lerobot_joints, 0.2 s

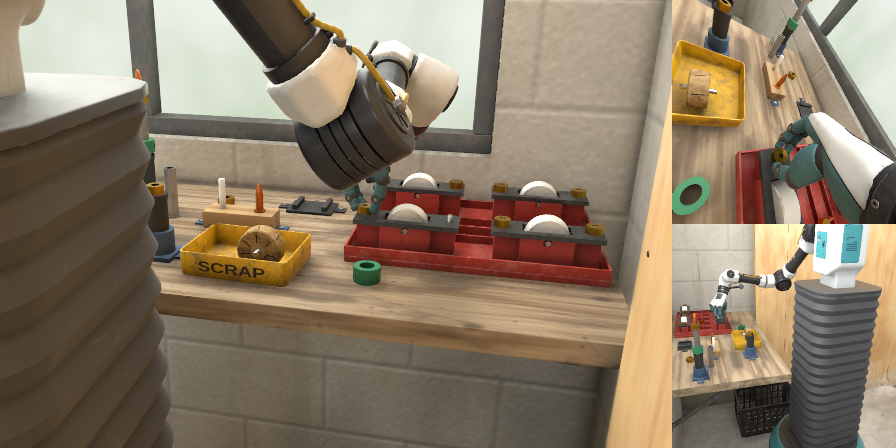R joints 12 34 89 62 -77 -50, 456 -356 84, -1 0 -100, 65 76 -1, 18, tips 14 29 124, 24 62 126, 6 62 125, -10 43 56, -22 42 51. Torso joints 447. Base. Camera -547 -434 406, 93 12 -34, 13 -99 1
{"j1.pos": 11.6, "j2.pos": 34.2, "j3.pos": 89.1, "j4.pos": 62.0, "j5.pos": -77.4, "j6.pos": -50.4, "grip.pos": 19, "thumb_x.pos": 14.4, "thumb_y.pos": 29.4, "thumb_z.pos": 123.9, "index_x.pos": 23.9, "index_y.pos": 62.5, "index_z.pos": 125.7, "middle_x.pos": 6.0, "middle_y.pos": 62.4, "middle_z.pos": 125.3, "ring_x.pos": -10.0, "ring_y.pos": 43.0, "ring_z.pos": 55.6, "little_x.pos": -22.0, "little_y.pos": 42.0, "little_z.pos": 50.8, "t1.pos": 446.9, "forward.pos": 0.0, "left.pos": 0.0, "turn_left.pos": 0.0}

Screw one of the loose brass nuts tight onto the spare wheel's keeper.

{"j1.pos": 3.0, "j2.pos": 32.0, "j3.pos": 99.1, "j4.pos": 43.8, "j5.pos": -65.5, "j6.pos": -19.0, "grip.pos": 3, "thumb_x.pos": 16.6, "thumb_y.pos": 42.2, "thumb_z.pos": 120.4, "index_x.pos": 22.7, "index_y.pos": 53.8, "index_z.pos": 123.0, "middle_x.pos": 5.5, "middle_y.pos": 56.9, "middle_z.pos": 123.0, "ring_x.pos": -10.3, "ring_y.pos": 42.4, "ring_z.pos": 55.7, "little_x.pos": -21.6, "little_y.pos": 42.1, "little_z.pos": 50.9, "t1.pos": 446.9, "forward.pos": -0.1, "left.pos": 0.0, "turn_left.pos": 0.0}
